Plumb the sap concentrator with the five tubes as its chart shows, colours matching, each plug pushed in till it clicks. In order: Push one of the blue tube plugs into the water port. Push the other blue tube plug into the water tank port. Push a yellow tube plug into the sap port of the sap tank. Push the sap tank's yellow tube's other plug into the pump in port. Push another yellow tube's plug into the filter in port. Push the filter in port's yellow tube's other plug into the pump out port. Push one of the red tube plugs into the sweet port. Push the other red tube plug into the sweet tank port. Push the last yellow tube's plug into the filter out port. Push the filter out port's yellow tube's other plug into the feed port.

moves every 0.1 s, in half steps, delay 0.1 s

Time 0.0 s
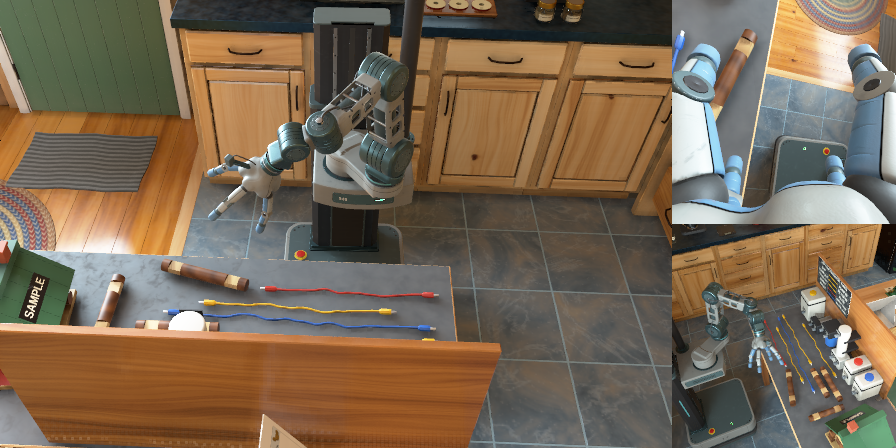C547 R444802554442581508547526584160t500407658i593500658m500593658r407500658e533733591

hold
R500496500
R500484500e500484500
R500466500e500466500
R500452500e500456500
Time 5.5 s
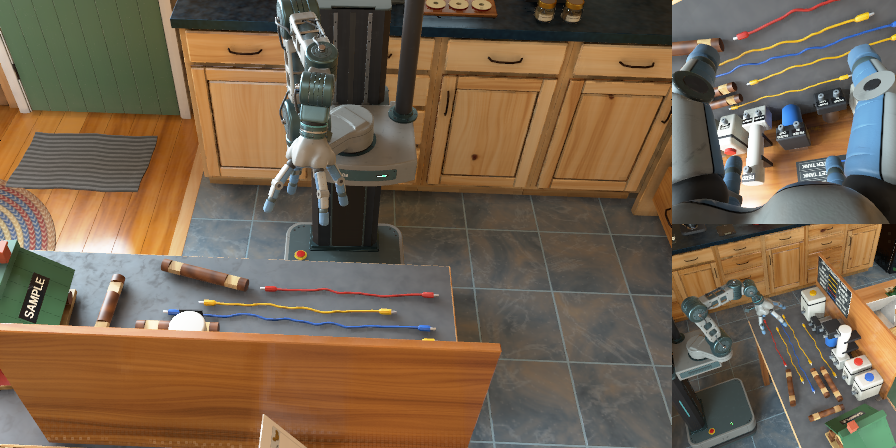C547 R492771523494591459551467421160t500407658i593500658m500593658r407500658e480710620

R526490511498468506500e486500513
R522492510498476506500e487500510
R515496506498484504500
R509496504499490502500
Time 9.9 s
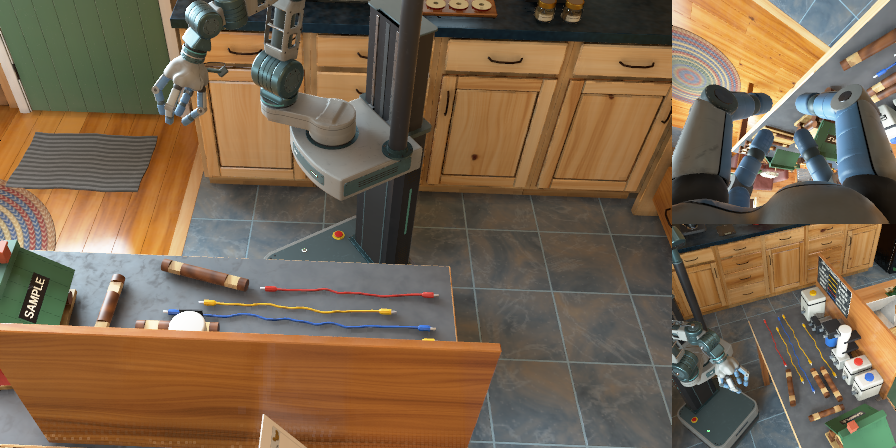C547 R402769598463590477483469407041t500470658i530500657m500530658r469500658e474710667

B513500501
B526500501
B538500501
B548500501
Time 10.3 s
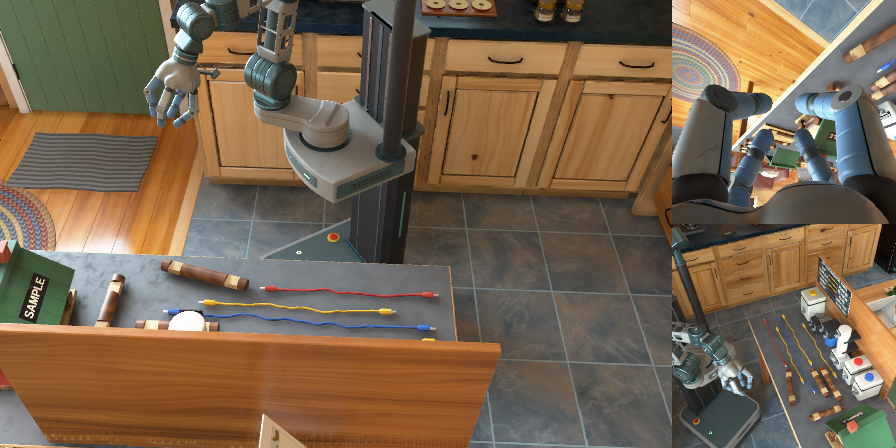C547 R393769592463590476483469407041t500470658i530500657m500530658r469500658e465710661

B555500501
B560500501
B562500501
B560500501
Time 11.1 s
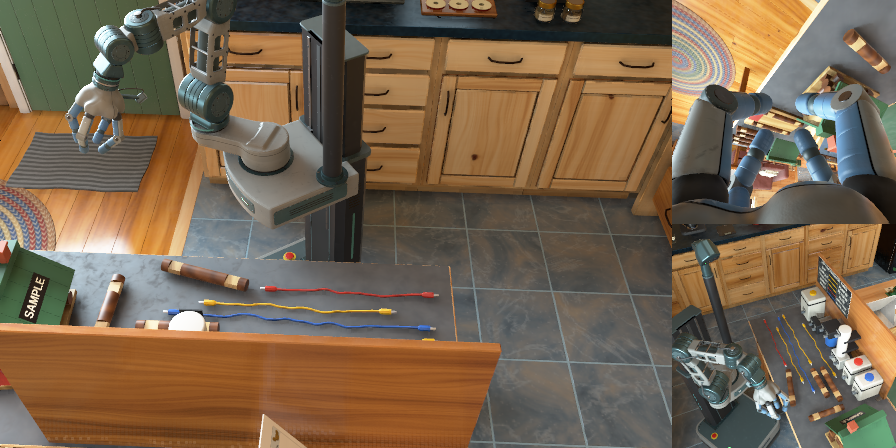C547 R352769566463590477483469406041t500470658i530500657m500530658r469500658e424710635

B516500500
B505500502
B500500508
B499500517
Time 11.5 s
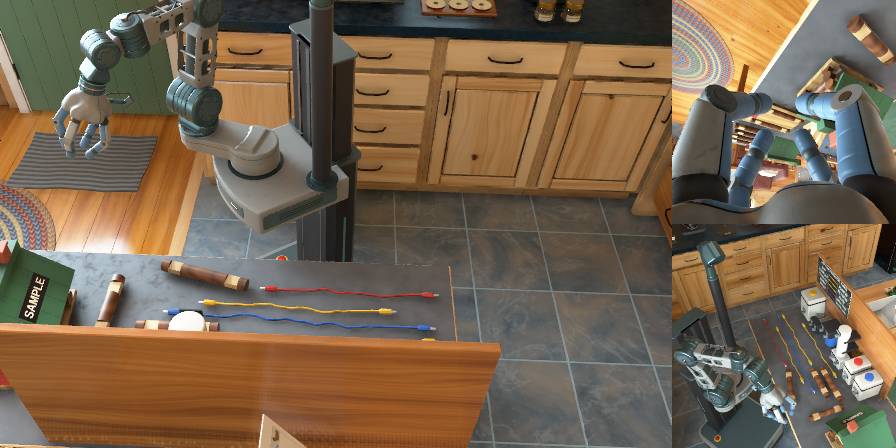C547 R350769564463590476484469406041t500470658i530500657m500530658r469500658e420710633

B500500527
R501500498 B500500537
B500500545
R501500498 B500500553
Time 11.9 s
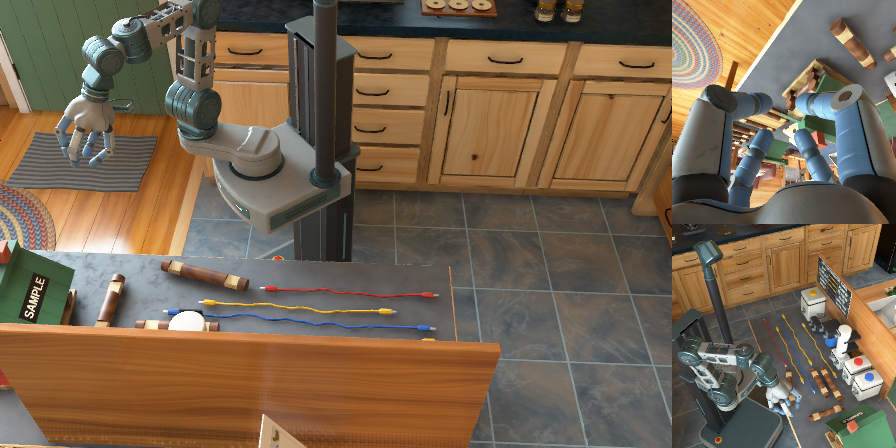C547 R356769552466590472494469405041t500470658i530500657m500530658r469500658e419710628

R501500498 B500500559
R501500498500498500500 B500500565
B500500570
B500500574
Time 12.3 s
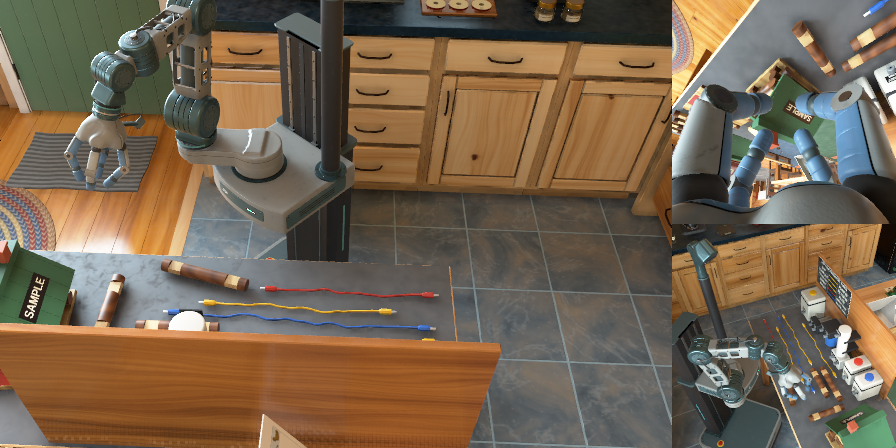C547 R373769529474590465517469406041t500470658i530500657m500530658r469500658e417710619

B500500577
B500500579
B500500580
B500500580
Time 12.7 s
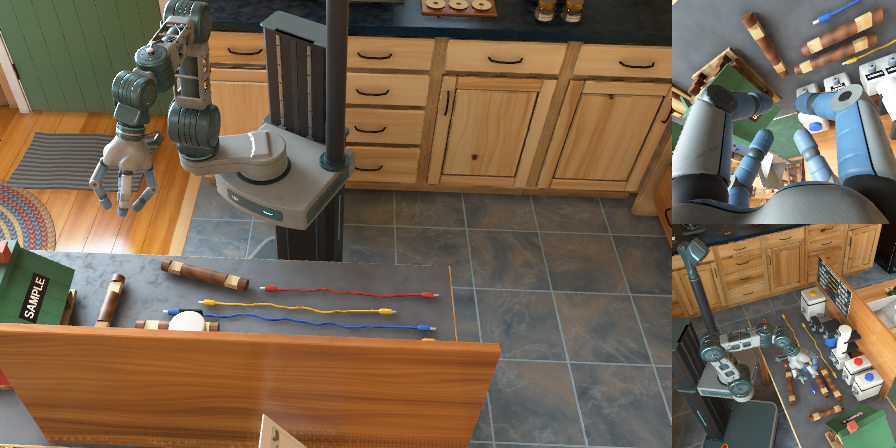C547 R396769510483590460539469413041t500470658i530500657m500530658r469500658e417710608

B500500578
B500500575
B500500570
B500500565
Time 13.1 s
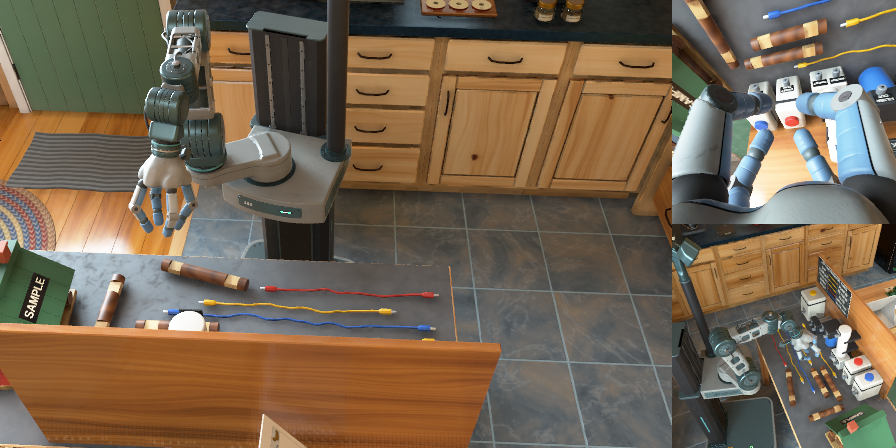C547 R421769497492590457557469424041t500470658i530500657m500530658r469500658e420710598

B500500559
B500500553
B500500545
B500500536
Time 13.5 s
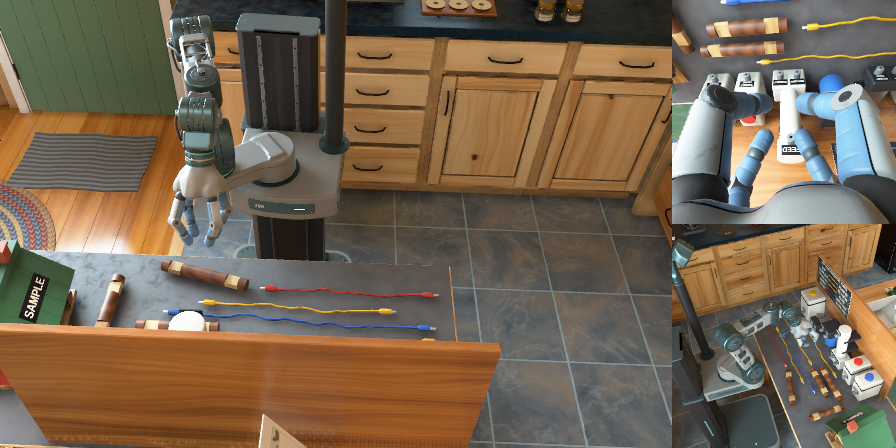C547 R438769493498590456567469433041t500470658i530500657m500530658r469500658e423710591

B500500527
B500500518
R497500501500502500500 B500500508
hold
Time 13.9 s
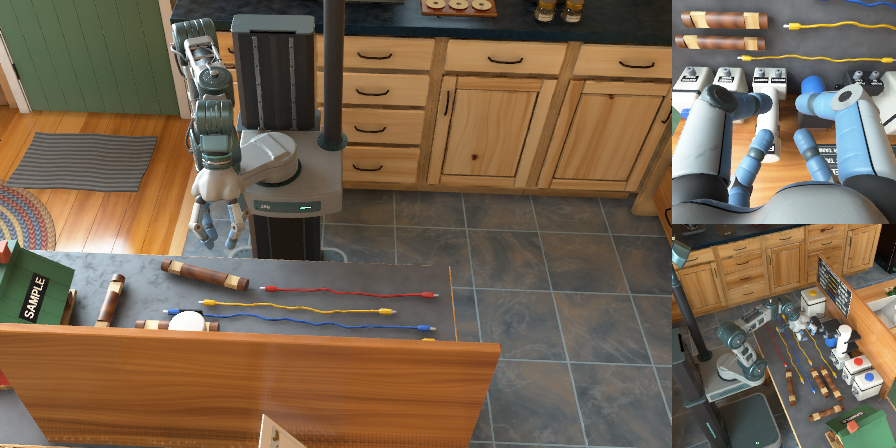C547 R446769492501590456571469437041t500470658i530500657m500530658r469500658e425710589

hold
hold
R497506503501506498500 B500500500
R493514506502512496500
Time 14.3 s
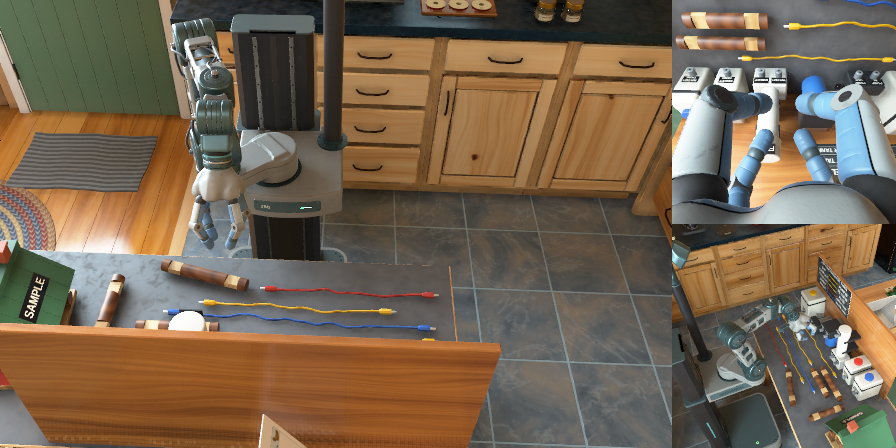C547 R445769492500590457569469435041t500470658i530500657m500530658r469500658e425710589

R487526510501520492500
R483536514502528490500
R478542516503532488500
R478544516504534486500
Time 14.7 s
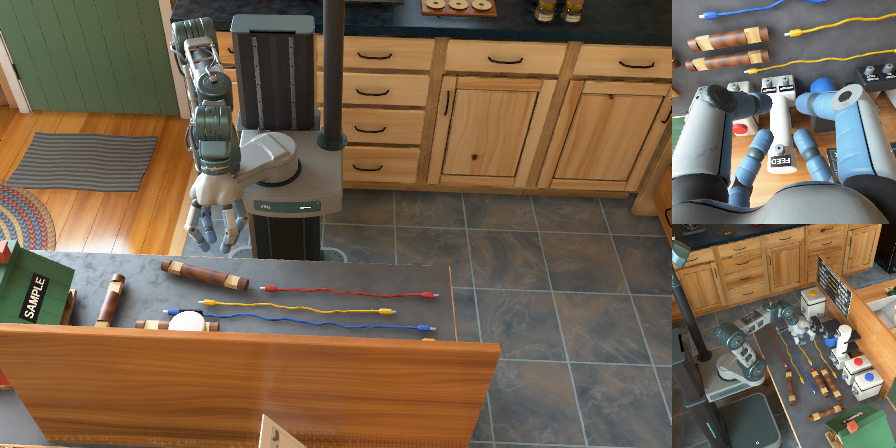C547 R442776495498591458554466423041t500470658i530500657m500530658r469500658e424711591

R477546518502536486500
R479546519501536487500
R477546518503536488500
R477546518504536486500
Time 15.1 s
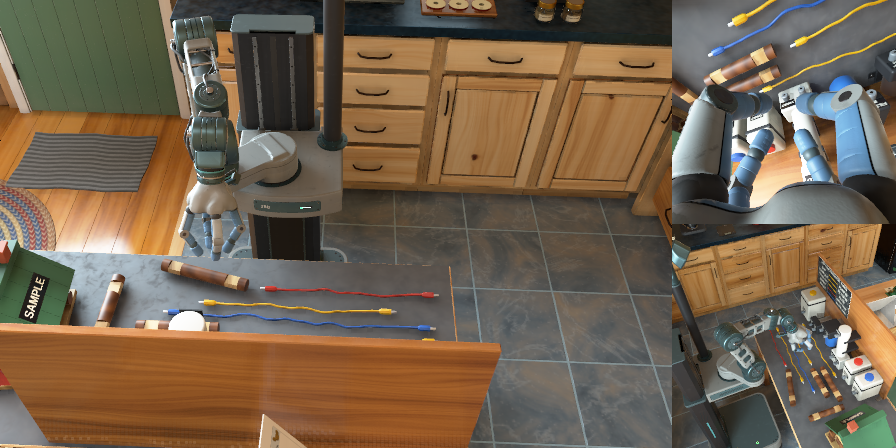C547 R436788499496592461525463411041t500470658i530500657m500530658r469500658e424711593

R477546518504534486500
R477544518504534486500
R477544518504536486500e497494497
R477544518504536486500e491490492
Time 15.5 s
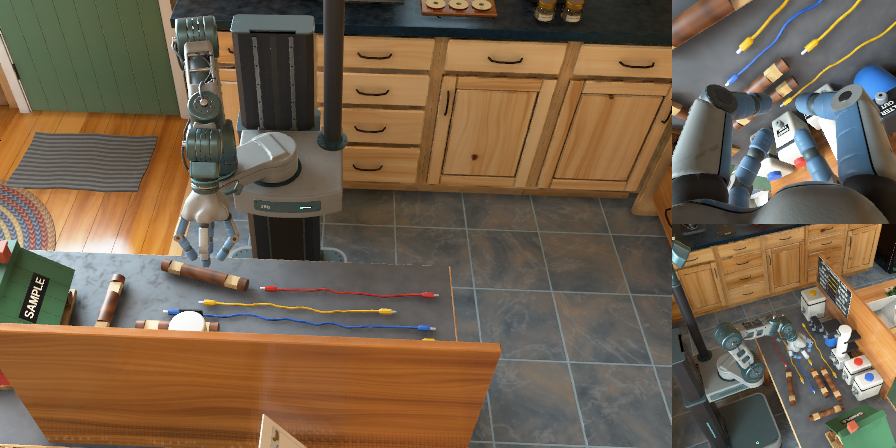C547 R432796502496593464501464407041t500470658i530500657m500530658r469500658e425710593

R477546518501534487500e491490490
R478546516501534487500e492492488
R479546517504536486500e493494486
R477544518504536486500e495498487
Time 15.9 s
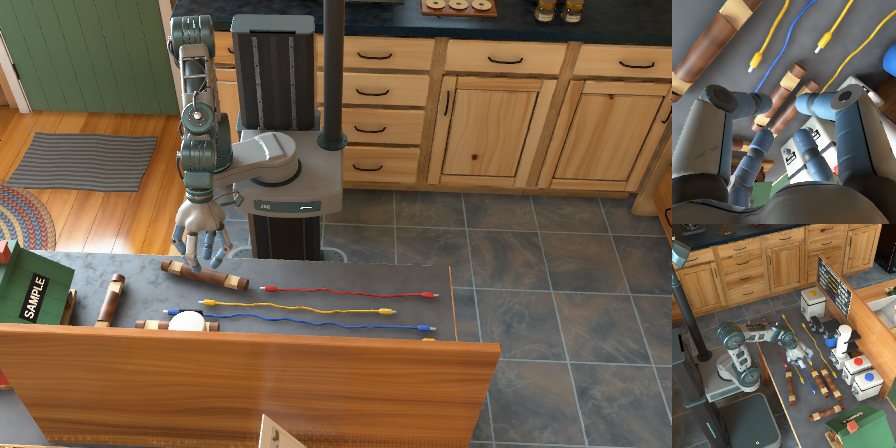C547 R427806506496594467473467410041t500470658i530500657m500530658r469500658e423709590

R477544518502534486500e495498487
R477544518501534487500e496500485
R477544518503536488500e495504482
R479546519504536486500
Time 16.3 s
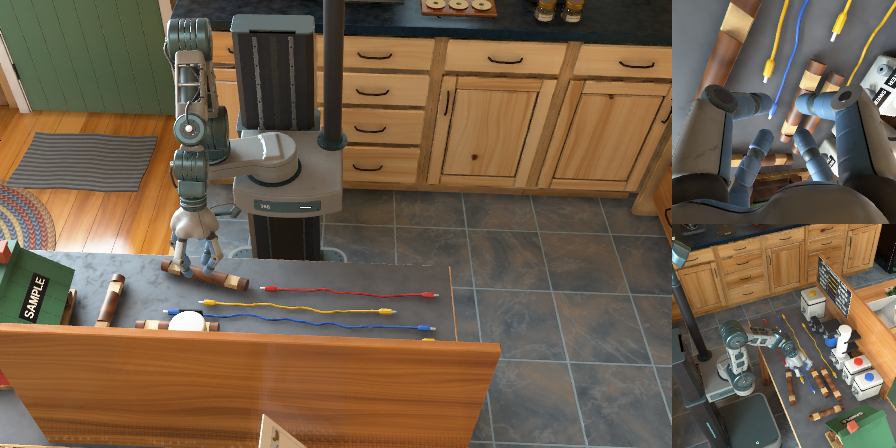C547 R422816510496595470448472419041t500470658i530500657m500530658r469500658e422709586

R479544519502534486500
R478540515501530487500
R484530511501522492500
R490520509502516494500
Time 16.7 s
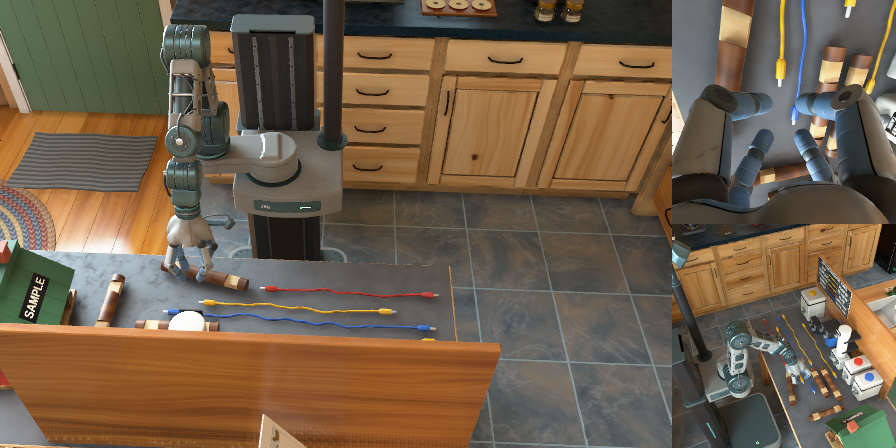C547 R418824513498596472428479433041t500470658i530500657m500530658r469500658e421710582

R495508507
R497502501
hold
hold
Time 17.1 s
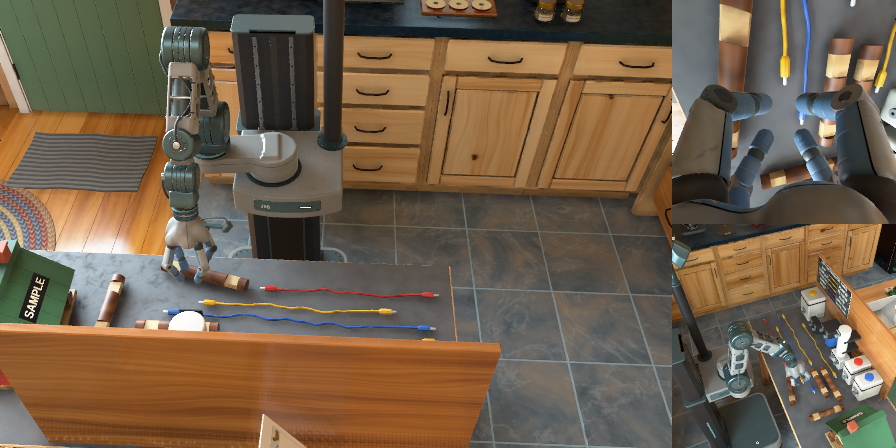C547 R418825514498596473427480435041t500470658i530500657m500530658r469500658e421710581

hold
R508506497504500500500t500501500i499500500m500499500r501500500
R517516490509502500500
R528528480518502499500e508518442
R537538475525502498500
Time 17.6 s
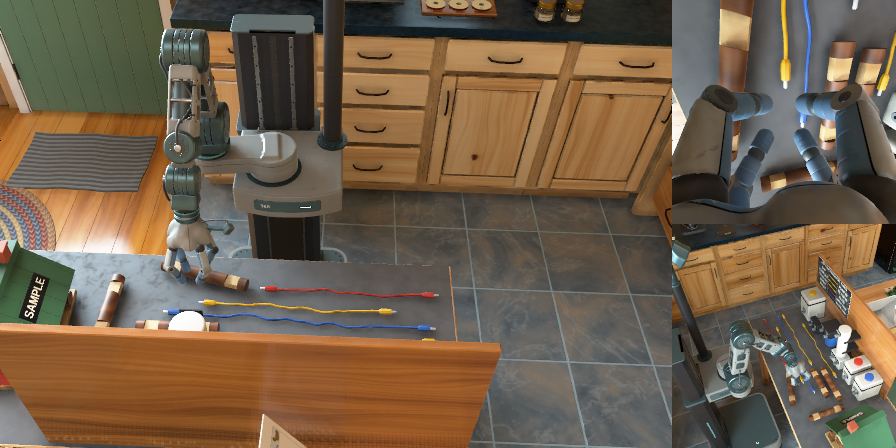C547 R420827513499597477426484435040t500471658i530500657m500530658r470500658e422712574

R544544473528502497500
R545548472526500496500
R536550478520500498500
R523548488512500498500
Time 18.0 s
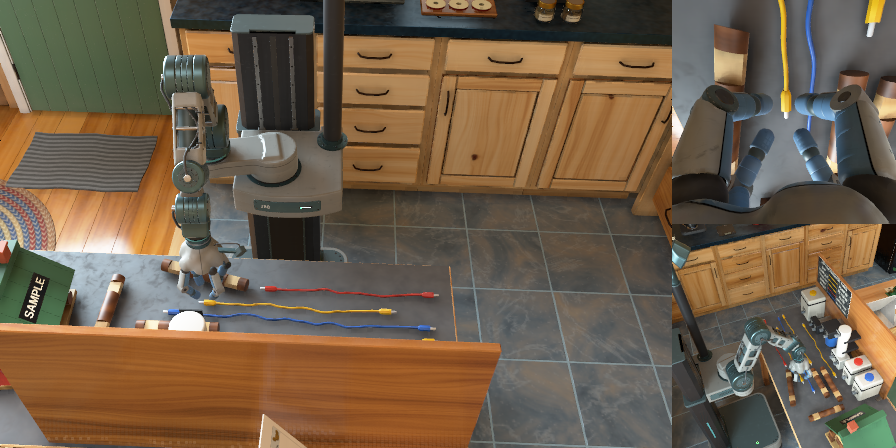C547 R429837507501600496425498433040t500471658i530500657m500529658r470500658e425718555

R512540497504500500500
R505530498
R502516501
hold
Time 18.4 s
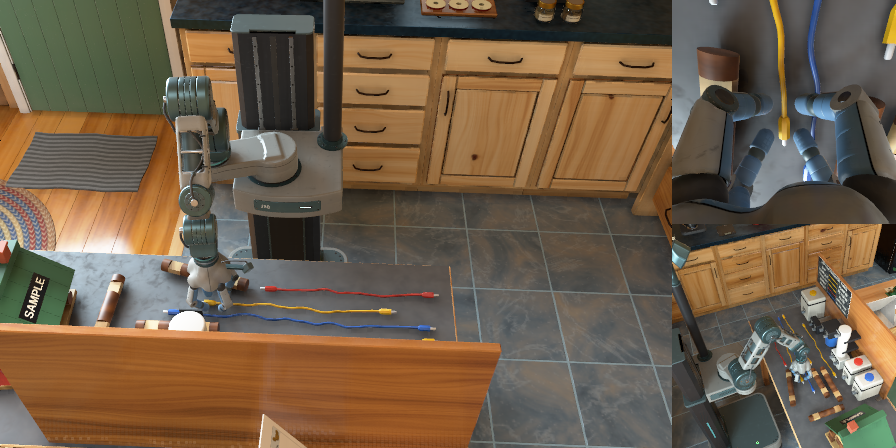C547 R431845506501600500425501433040t500471658i530500657m500529658r470500658e427722549

hold
Rt500505500i496500500m500494500r505500500
hold
Rt500505500i495500500m500494500r505500500
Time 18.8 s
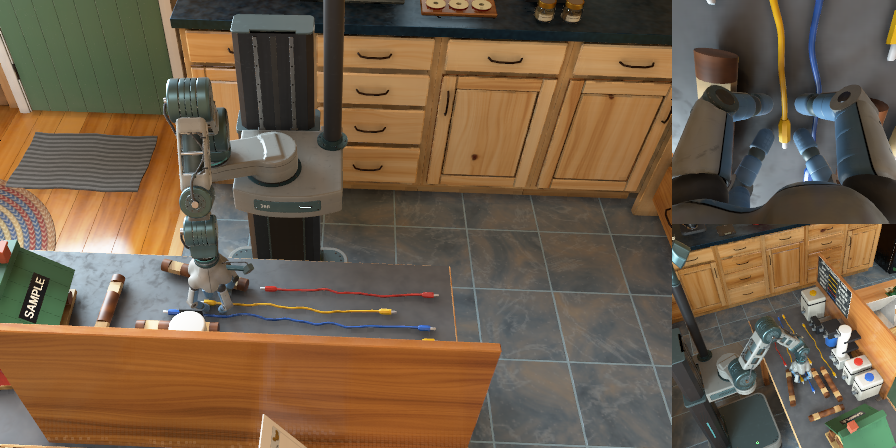C547 R431845507501600500425500433034t500473658i528500657m500527658r472500658e426722549

Rt500505500i495500500m500494500r505500500
Rt500505500i495500500m500494500r505500500
Rt500506500i495500500m500494500r505500500
Rt500506500i495500501m500499500r501500500
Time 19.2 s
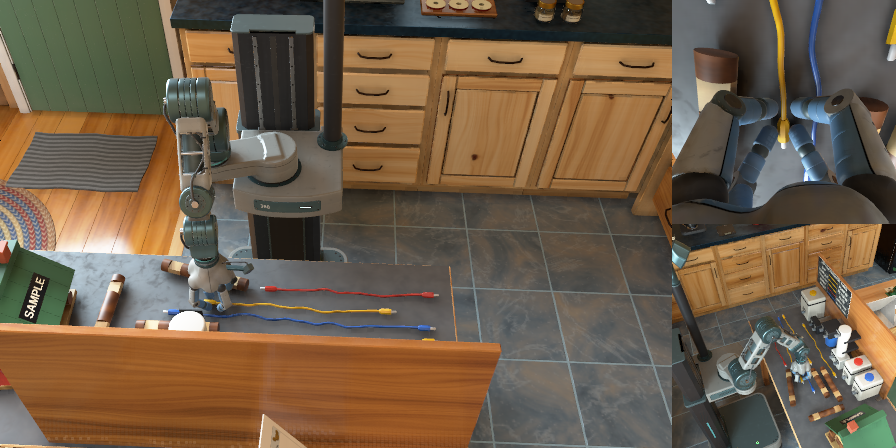C547 R431845507501600500425500433022t500480658i522500657m500520658r478500658e426722549

Rt500506500i495500500m500500499
Rt500506500i495500500
Rt500506499i494500499
Rt500506500i495500500
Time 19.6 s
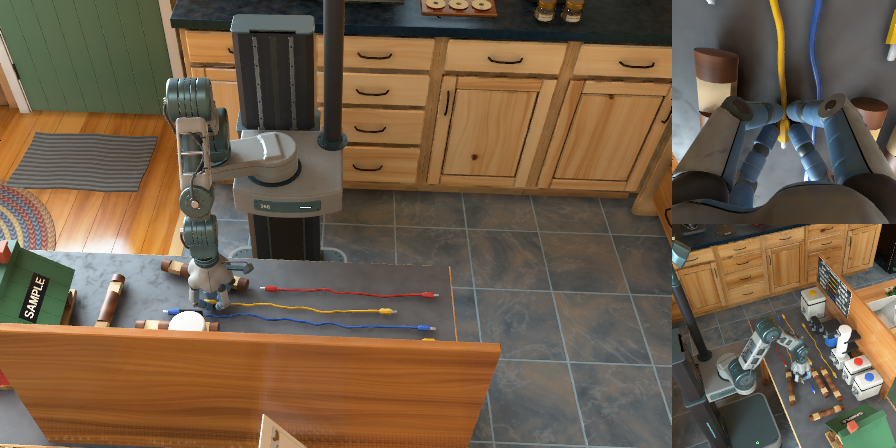C547 R431845507501600500425500433015t500487658i516500658m500521658r478500658e426722549

Rt500506500i495500500
Rt500502499i494500499
Ri492500499
R498502499i491500498
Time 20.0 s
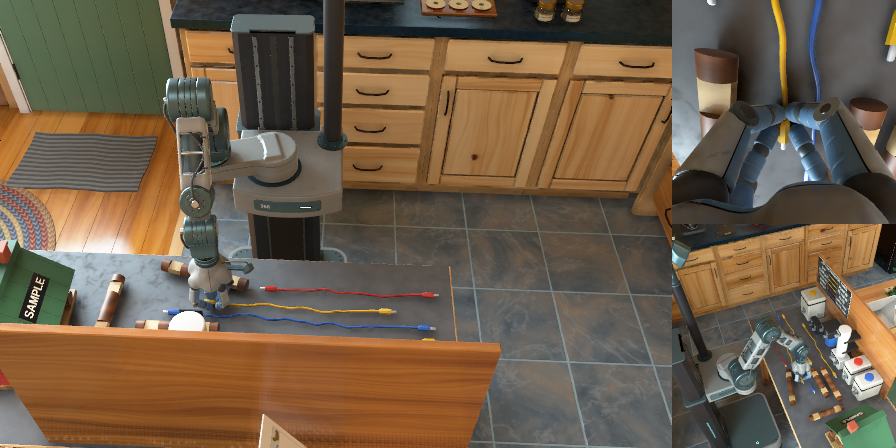C547 R431845507501600500425500433014t500488659i514500659m500521658r478500658e426722549

Rt500513494i484500491m500486493r514500493
Rt500520489i474500482m500475486r526500486
Rt500524485i468500476m500470481r530500481
R500498500t500519489i474500482m500479488r523500487
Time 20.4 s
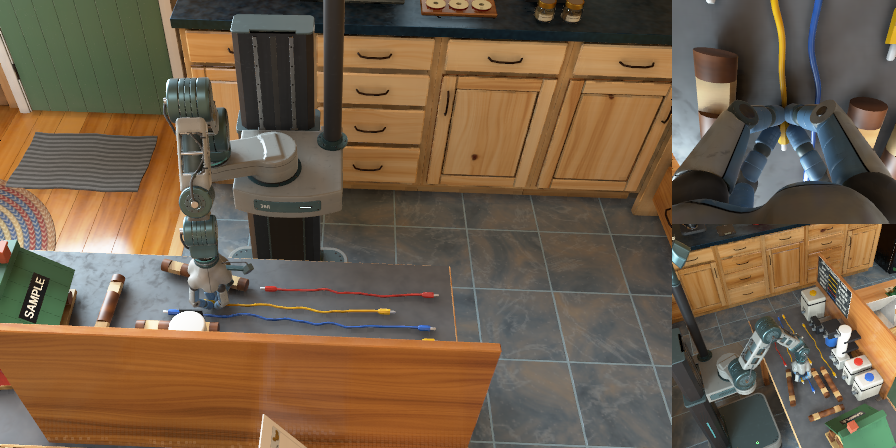C547 R431845506501600500425500433005t500491658i511500658m500515655r484500655e426722549

R500488500r520500488
R500476500t500519488i474500481m500479487r521500487
R500468500t500520488i473500481m500477487r522500487
R500470500t500520487i472500479m500476485r523500485
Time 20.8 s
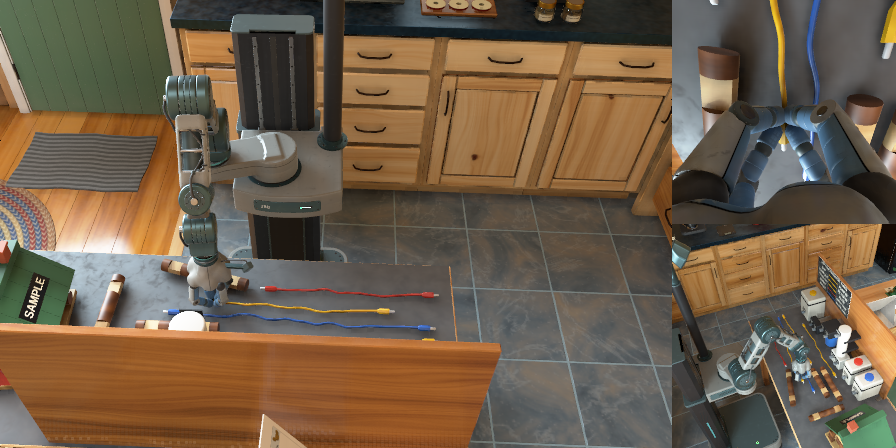C547 R431841507501600500425500433005t500491658i511500658m500516655r484500655e426719552

R500480500t500521487i471500479r524500485
Rt500522486i470500478m500474483r525500484
Ri469500477r526500483
Rt500523485i468500476m500472482r527500482
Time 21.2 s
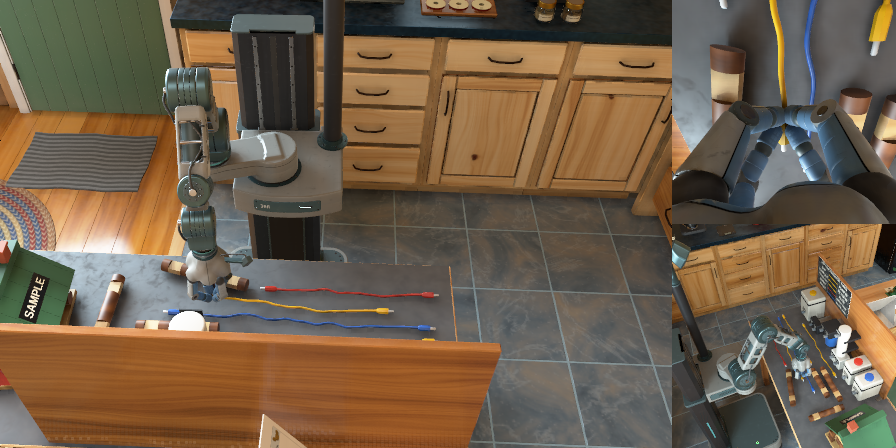C547 R431838507501600500425500433005t500491657i510500658m500515655r484500655e426718554

Rt500524484i467500475m500472481r528500481
Ri466500474m500471480r529500480
Rt500525483i466500473m500470479r530500479
Ri465500472m500469478r531500479
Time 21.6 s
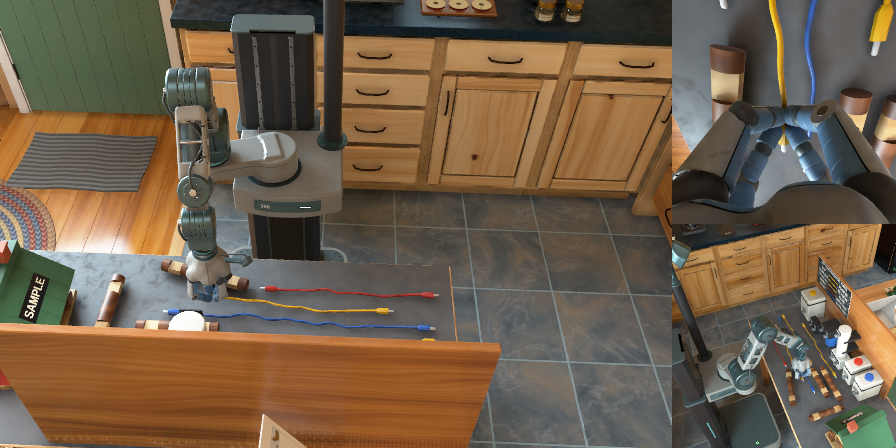C547 R431838507501600500425500433005t500491657i510500658m500515655r484500655e426718554

Rt500526482i464500471m500468477r532500478
Rt500527481i463500470m500467476r533500477
Ri462500469m500466475r533500476
R503500499t500528480i462500467m500465474r534500474
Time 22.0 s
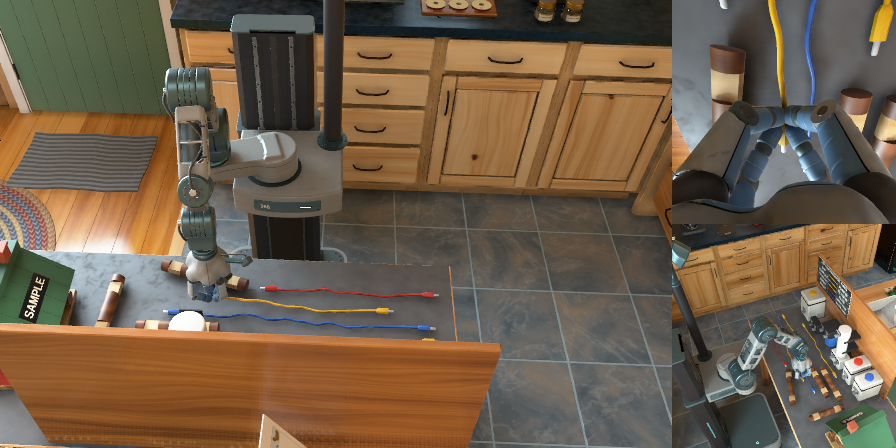C547 R431838507501600500425500433005t500492657i510500657m500515655r484500655e426718554

R513500499t500529479i461500466m500465473r535500473
R529500499i460500465m500464471r536500472
R553500499t500530478i459500464m500463471r537500471
R571502496500498500500t500530477m500463470
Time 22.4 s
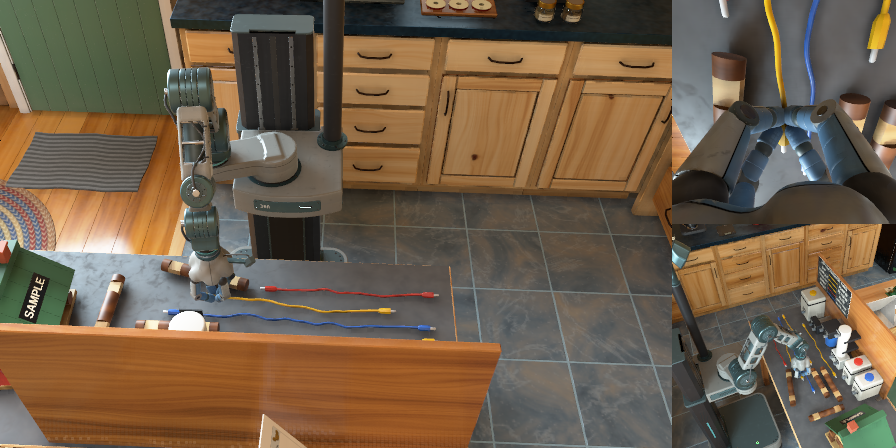C547 R435838506501600500425500434005t500492657i510500657m500515655r485500655e429718553

R582504496
R581508498502496501500
R574516499
R564522497500498500500e534516482
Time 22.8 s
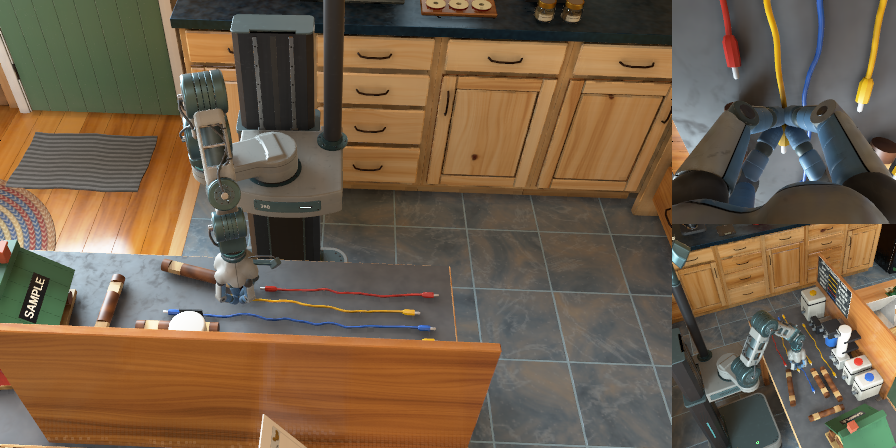C547 R454840506500600501427501432004t500492657i510500657m500515655r485500655e438719548

R545524498e527518483
R526522500t500529478i460500464m500463471
R513514501t500519486i471500476m500473481r527500481
Rt500499496i495500493m500493495r506500495
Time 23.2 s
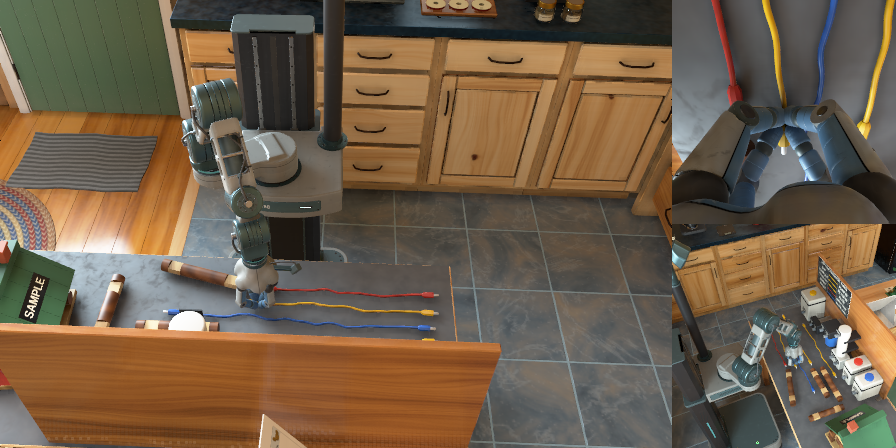C547 R460844505500600500427500432004t500492657i510500657m500515655r485500655e442722545

Rt500484500i514500500m500509502r491500502
R498500499t500482502i517500501m500512502r488500502
Ri514500503m500513503r487500503
Rm500507502r493500502
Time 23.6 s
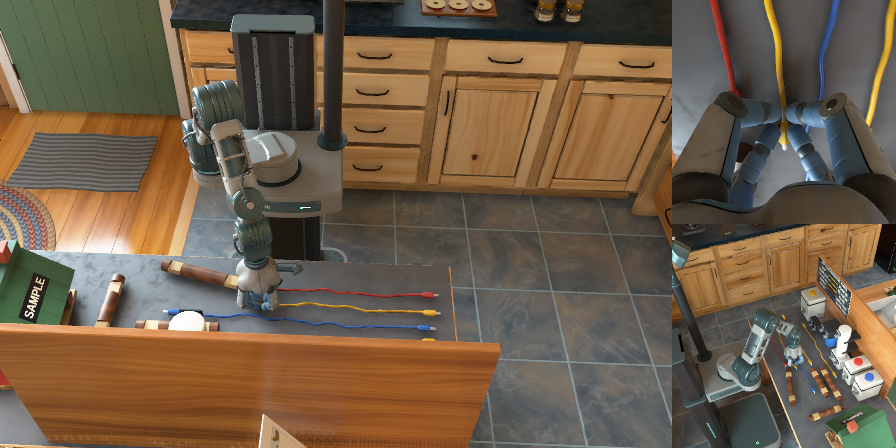C547 R460844506500600500427500432028t500477657i522500656m500524657r476500657e442722545

R500500500m500501501r499500501
Ri501500500m500499500r501500500
hold
hold
R500484500t500496500i504500500m500504500r497500500
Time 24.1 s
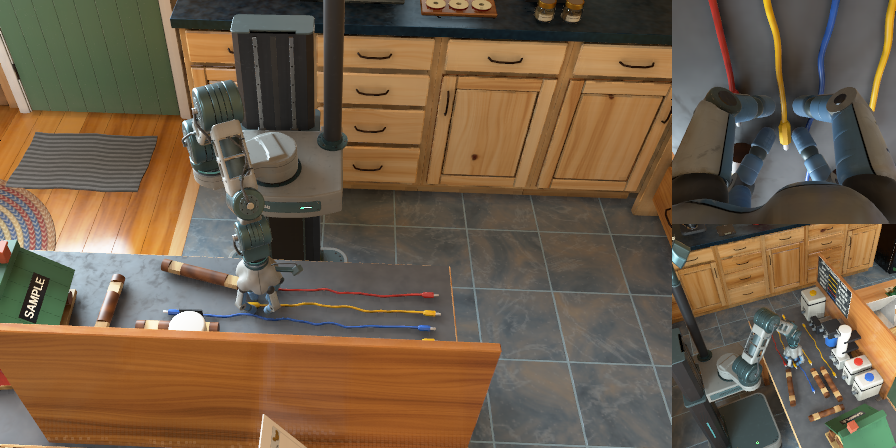C547 R460845506500600500427500432034t500474657i526500658m500527658r473500658e442722545

R500464500
R493436501r497500500
R480422500497500501500
R447436501492500503500
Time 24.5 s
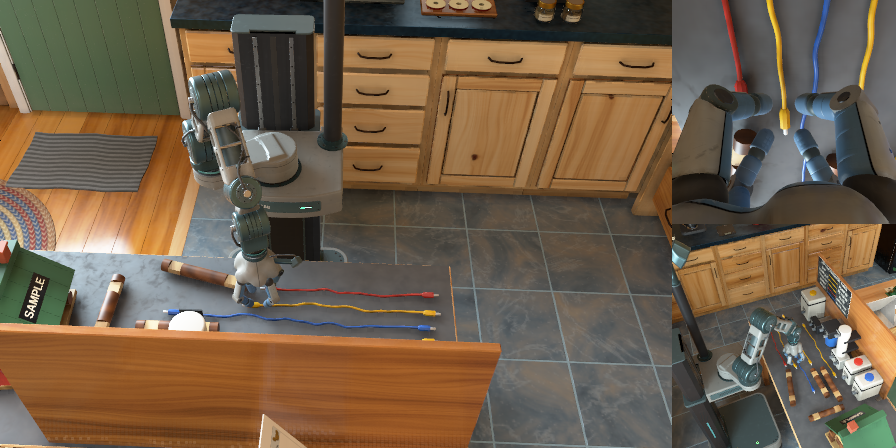C547 R459833506500600499427500432042t500470657i530500658m500531658r470500658e438716553

R412460501489500504500
R394480502488502503500
R388490502488502503500
R388494502488502503500
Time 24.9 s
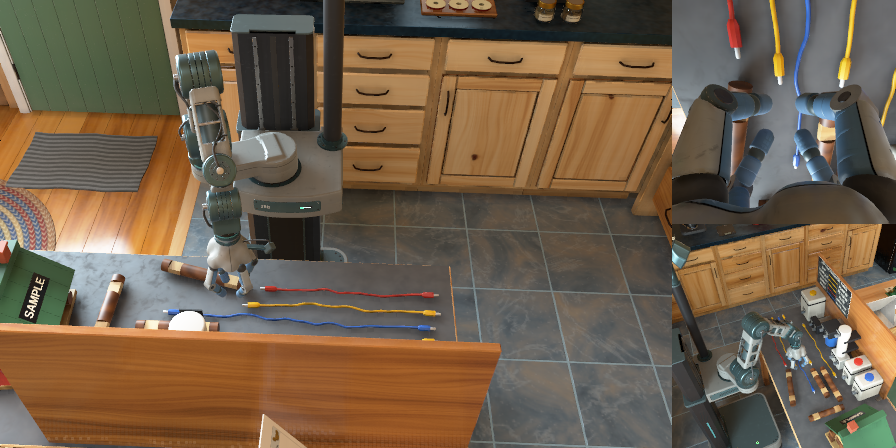C547 R438827506498600490427492432042t500470657i530500658m500531658r470500658e429713563

R388494502488502503500
R390494503485502504500
R392492503485502504500
R394492502488502503500
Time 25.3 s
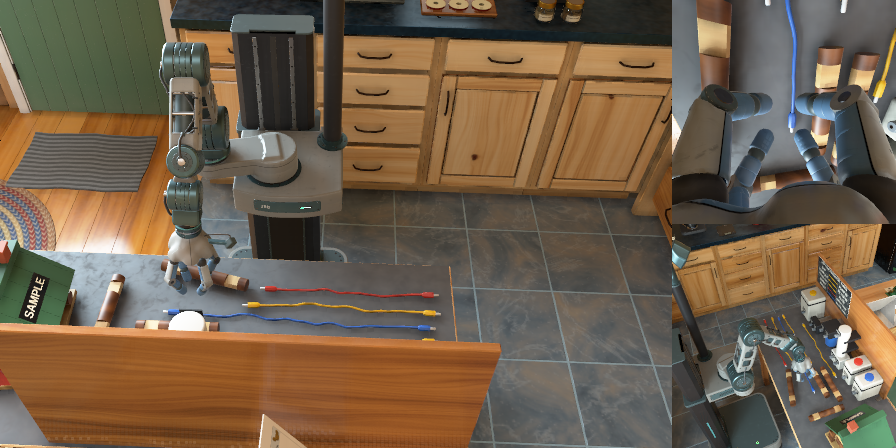C547 R415826506496598480426484435042t500470657i530500658m500531658r470500658e421712571

R402494501488502503500
R426496501490502502500e474508519
R452496501493502501500
R476498500
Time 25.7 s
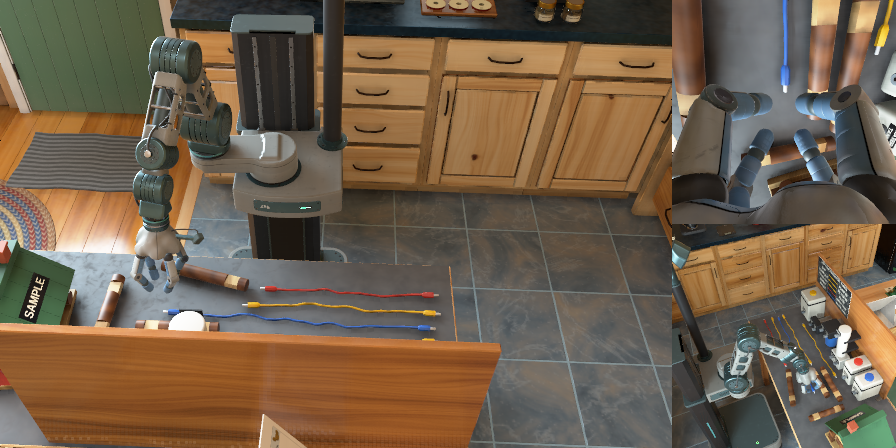C547 R399825506494596474426479437042t500470657i530500658m500531658r470500658e415713575

hold
hold
hold
R510508498503500499500t500505500i495500500m500495500r505500500
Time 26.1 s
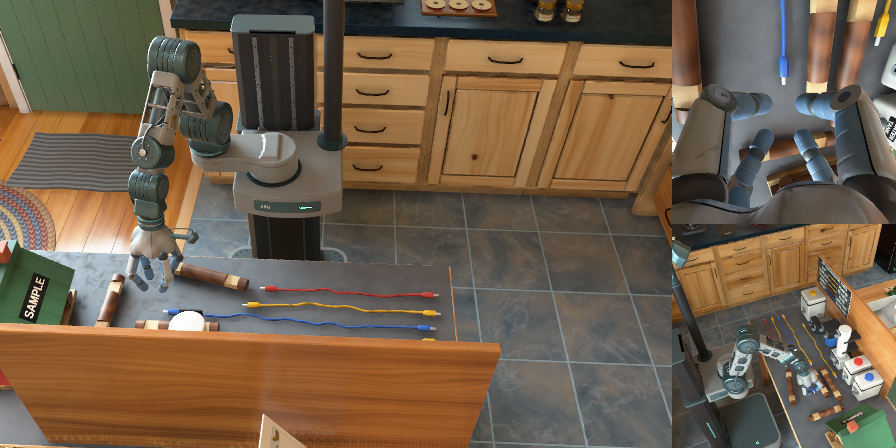C547 R398825506494596473425478437042t500470657i530500658m500531658r470500658e415713575

R519520491507500499500t500507497i488500495m500487495r512500495
R531534485512500497500t500504500i496500500m500496500r504500500
R539544480516500494500t500508497i487500495m500487495r513500495
R541550476516500494500t500499502i503500502m500503502r497500502
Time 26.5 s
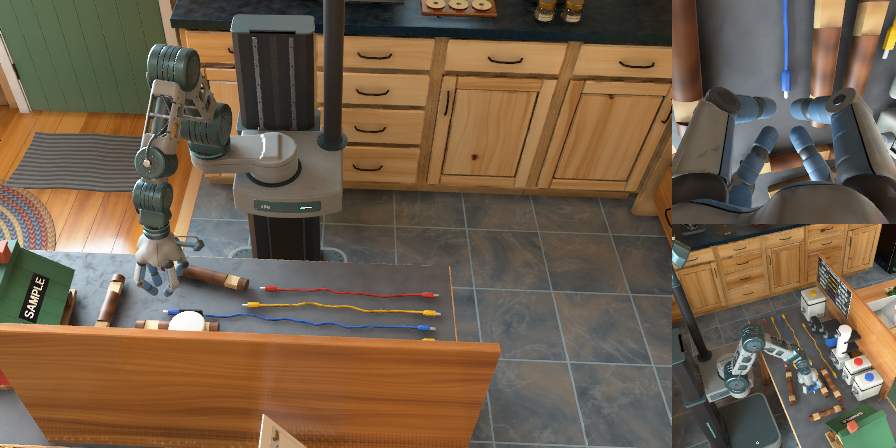C547 R403831503497598481425485436026t500477656i521500656m500522656r478500656e415716566

R537552479515500496500
R529550484511500496500t500496502
R518544488505500498500
R508536492
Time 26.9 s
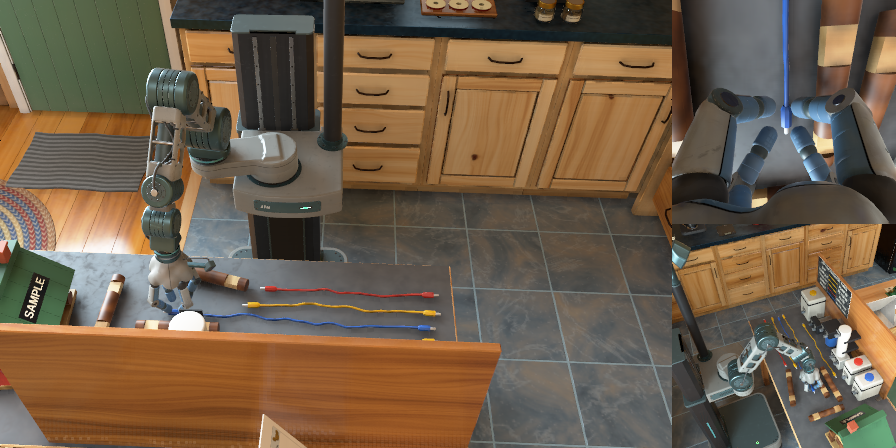C547 R410842500499599489425493435031t500475658i525500657m500525657r475500657e416721553

R504526495
R502514496
hold
R500502500
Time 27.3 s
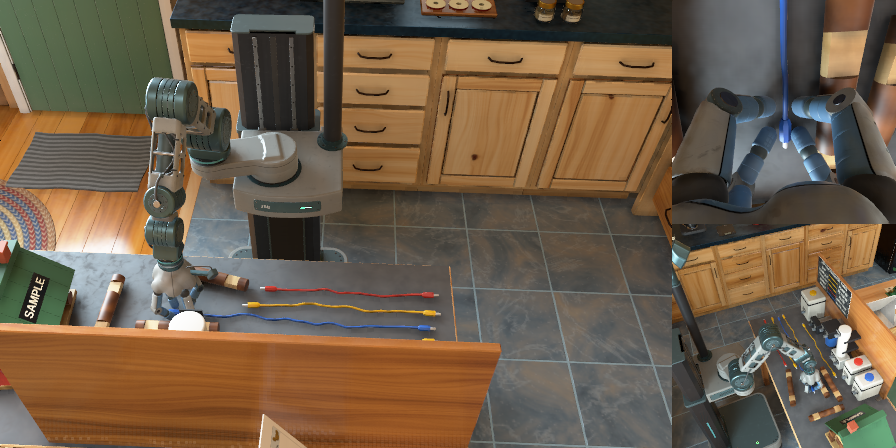C547 R410845499499599489425493435031t500475657i525500657m500525658r475500657e416723550

Rt500505500i495500500m500495500r505500500
hold
Rt500505500i495500500m500495500r505500500
Rt500505500i495500500m500494500r505500500
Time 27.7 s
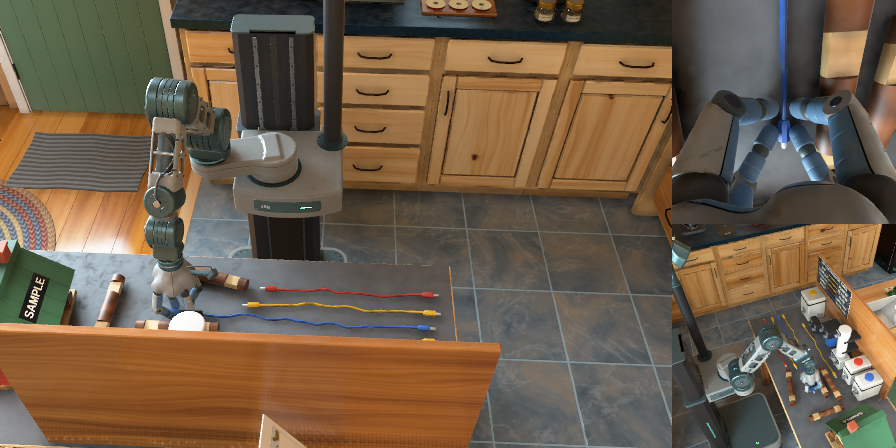C547 R410845499499599489425493435023t500480657i521500657m500521658r479500657e416723550

Rt500505500i495500500m500499500r499500500
Rt500505500i495500500r499500500
Rt500505500i495500500m500500499
Rt500505500i495500500
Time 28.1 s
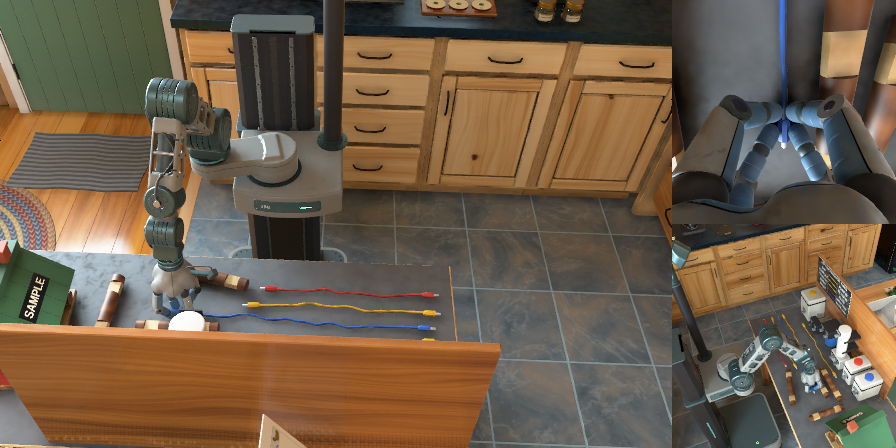C547 R410845499499599489425492435017t500486658i515500658m500521658r479500657e416723550

Rt500505500i495500500
Rt500506499i494500499
Rt500502499i493500499
Ri492500499
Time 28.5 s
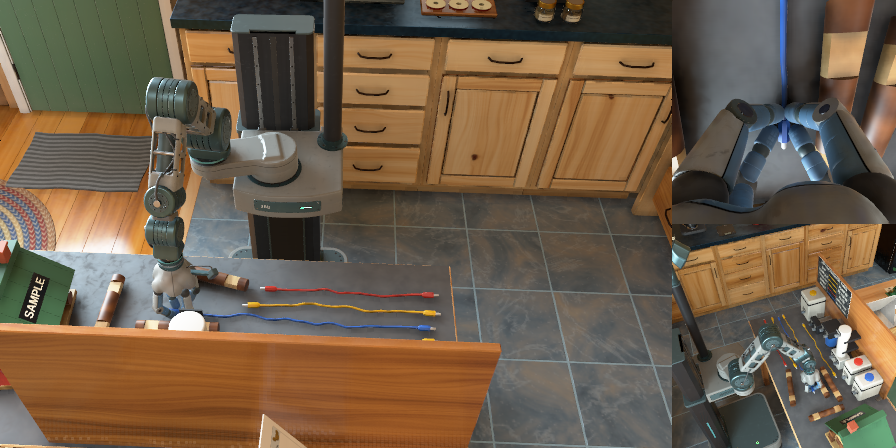C547 R410845499499599489425493435015t500487659i513500660m500521658r478500658e416723550

Rt500509496i488500494m500490496r509500496
Rt500520489i472500481m500474486r526500486
Rt500529480i459500465m500461472r539500473
Rt500531478i457500463m500462471r539500471
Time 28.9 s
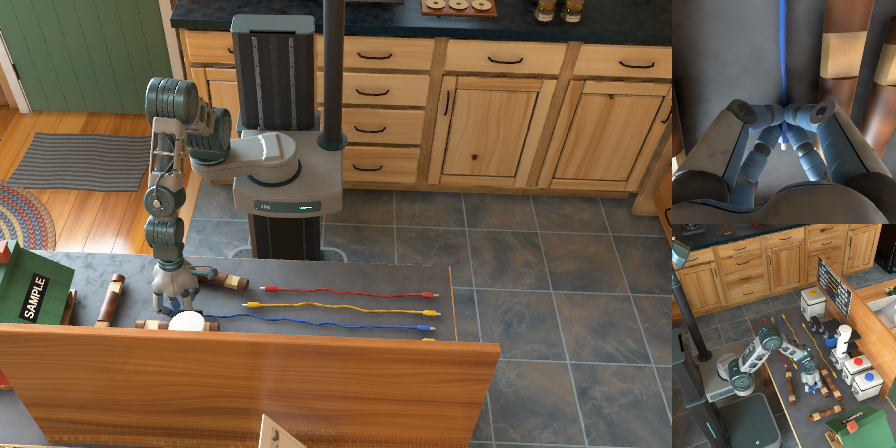C547 R410845499499599489425492435007t500489658i511500659m500515655r484500655e416723550

R500500500t500528480i461500467m500467475r534500475
R499490502t500528480i460500466m500466474
R499476502t500529479i459500465r535500473
R500466504t500530479i459500464m500465473r536500473
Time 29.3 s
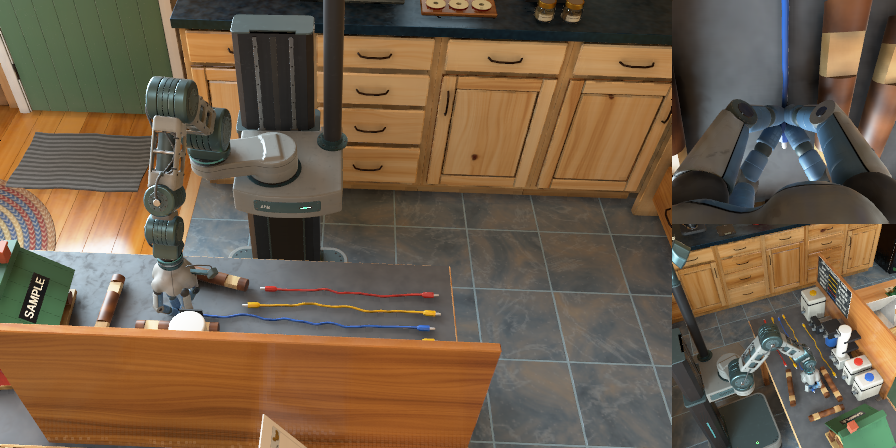C547 R410843499499599489425492435006t500490658i511500658m500515655r484500655e417722552

R500468504t500530478i458500462m500464471r537500471
R499482502t500531477i457500461m500463470r538500470
R500494500
hold
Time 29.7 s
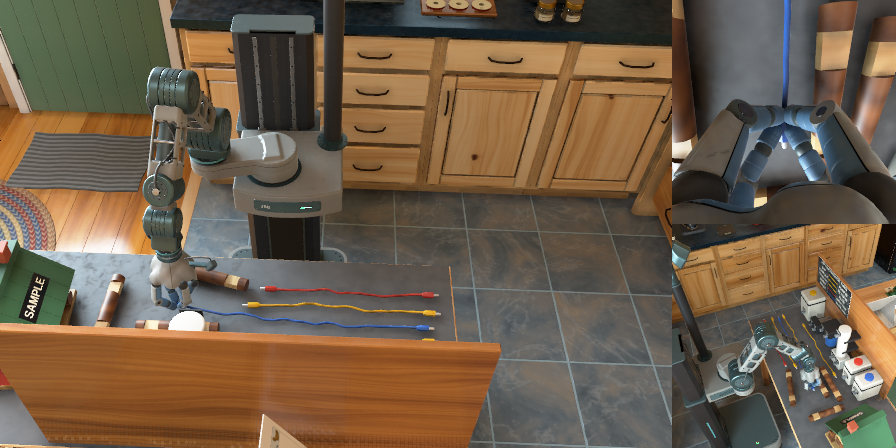C547 R410838500499599489425492435006t500490657i511500658m500515655r484500655e417720555

hold
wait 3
R501488498497496501500
R503474497495488502500
R506458496491480505500
